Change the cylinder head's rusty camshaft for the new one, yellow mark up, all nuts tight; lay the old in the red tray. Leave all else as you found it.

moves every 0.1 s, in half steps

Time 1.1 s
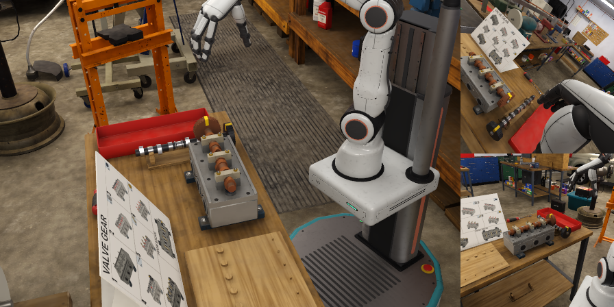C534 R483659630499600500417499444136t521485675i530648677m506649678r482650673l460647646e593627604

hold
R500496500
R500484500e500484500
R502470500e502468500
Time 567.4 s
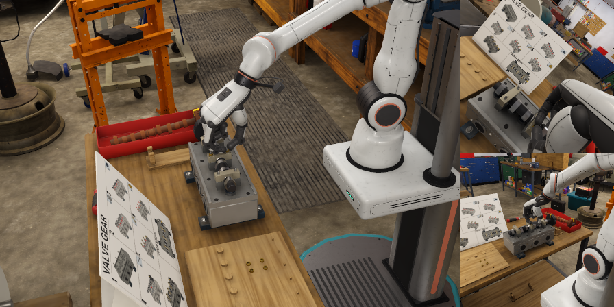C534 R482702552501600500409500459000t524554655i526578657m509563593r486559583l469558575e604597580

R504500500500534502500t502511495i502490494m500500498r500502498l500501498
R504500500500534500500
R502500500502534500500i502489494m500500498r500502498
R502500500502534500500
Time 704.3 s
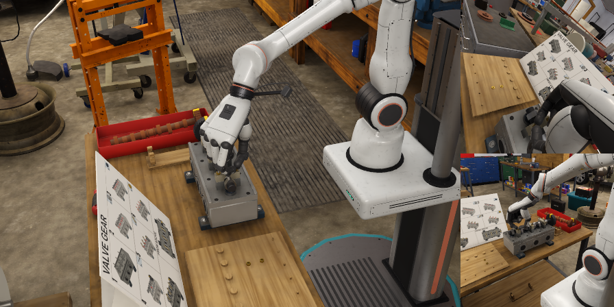C534 R487702529501600499436500424000t524554655i526578657m509562599r486558588l469557580e594597579

R504498500502546502500t501508496i501493496m500500498r499501498l501500498
R504498500502542502500
R504498500502538502500t501509496i501491496m500501498r500501498
R504498500502536502500
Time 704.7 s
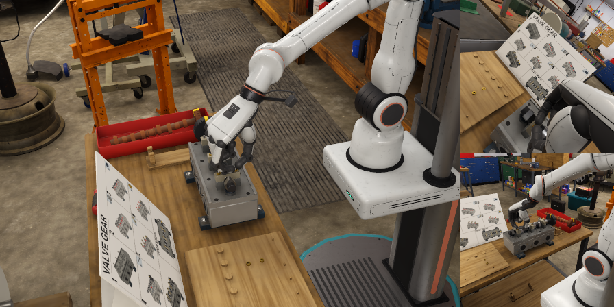C534 R488702530501600499415500447000t524554655i526578657m509562597r486559586l470557578e602597582

R502498500500534502500t502510495i502490495m500501498r500501498l500501498
R502500500500532502500
R502500500502530500500t502512494i502489494m500500498r499501498
R502500500502532500500
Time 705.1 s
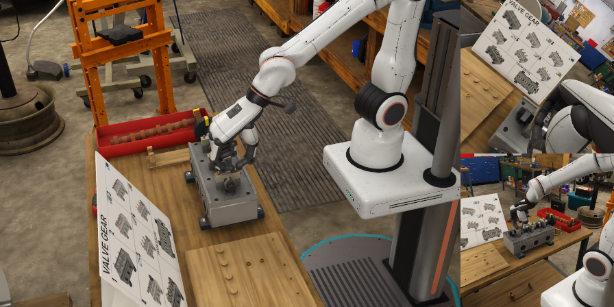C534 R488702530501600499405500470000t524554655i526578657m509563595r486559584l469558576e604598584

R502498500502534500500
R502498500502538500500t502513493i503488493m500500498r500500498l501500499
R502498500502544500500
R502498500502548500500t502514492i503486492r500501498l501501498
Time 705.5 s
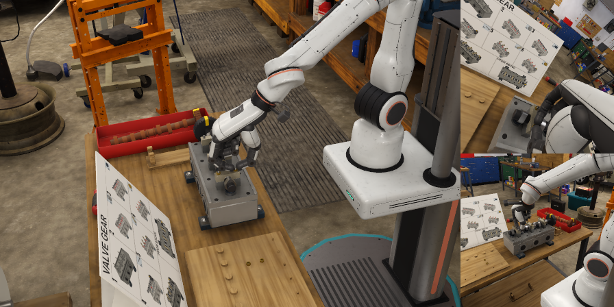C534 R488702530501600499400501501000t525554655i528578657m510563592r486559583l469558575e603598584

R502500498502558500500
R504500498502572500500t502515492i502485491m500501498r500501498
R504500496502580500500
R504500494504584500500t502516491i501484490r500501498l500500499
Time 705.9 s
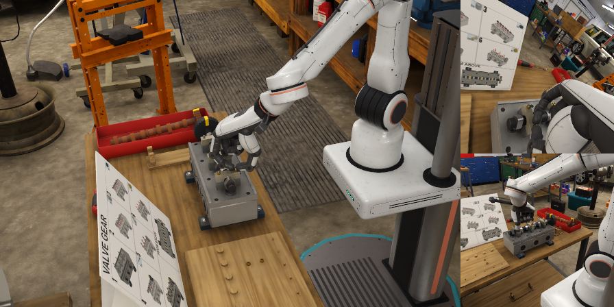C534 R489702530499600498416501554000t525554655i532577657m510564591r486560581l469559574e594597580

R504502494504586498500
R502502496502584498500
R502502496502584498500t504517491m500500499l500500499
R500500496502584496500
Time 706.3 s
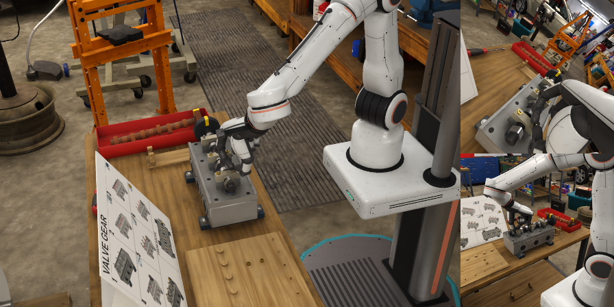C534 R490702529498600499466500594000t523555655i535576657m510564590r486561580l469559573e579599566

R500500496502584496500
R498502498500584498500
R498502498500586498500t506517491i494485490m500500499r499500499
R498500500500586498500
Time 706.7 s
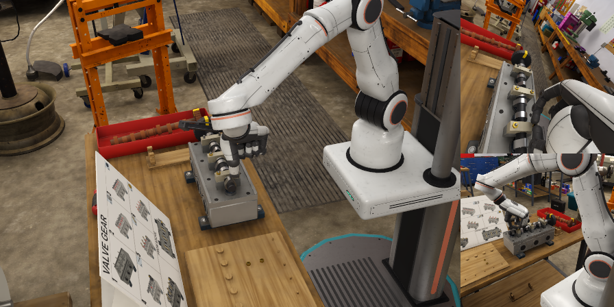C534 R489702529499600500530500596000t524555655i534577657m510564589r486561580l468559572e564605556

R498500500498584498500
R500500498498584498500
R500500498498584498500t507517490
R500500500498584498500
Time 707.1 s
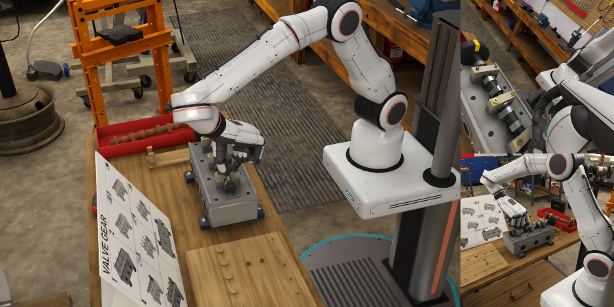C534 R489702528500600500581500559000t523555655i532578657m510564589r485561579l468559572e552611554

R500500500498584500500
R500500500498586500500
R500500500498586500500
R500502502496586500500t508517490
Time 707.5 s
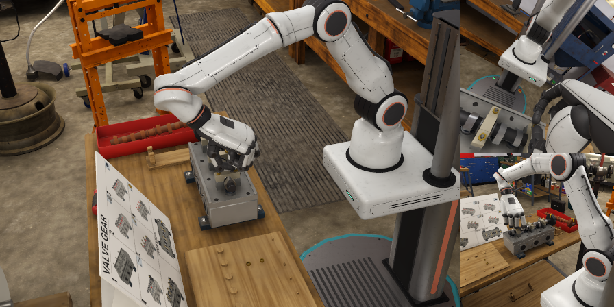C534 R488702528500600502600500498000t523555655i532578657m510564589r485561579l468559572e547612559

R500500502496566500500
R502500500496532500500t509518490i497483489
R502500498
hold
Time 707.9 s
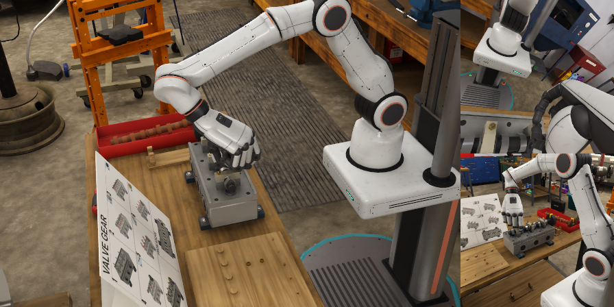C534 R488702529501600500597499475000t524554655i531578657m510564589r485561579l468559572e548611563

hold
Rt504509495i498490494
R502498494t500501500i501500500
Rt500499500i501501500
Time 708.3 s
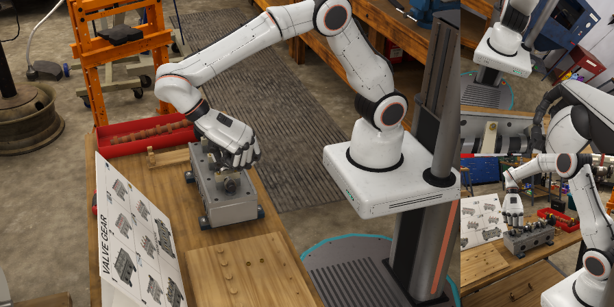C534 R488702529500600499597499476000t525553656i530578658m510564589r485561579l468559572e548610564

R500494494t500498500i501502500
R502486498t499497500i500503500
R502478500500496502500t500495500i499505500m500499504r500499502l500499502
R504464494500484502500t500497499i498504499m500498509r501496505l502496504
